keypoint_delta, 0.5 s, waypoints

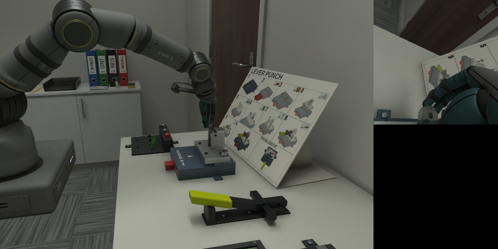R 64 271 853, 0 100 0, 43 0 90, 15, tips 13 23 104, 21 50 105, 6 52 105. Base. Camera 385, 0 31 95, 100 1 0

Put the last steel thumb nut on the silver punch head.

R516528491509500514491500490t501513496i499493498m500493497 B500500500
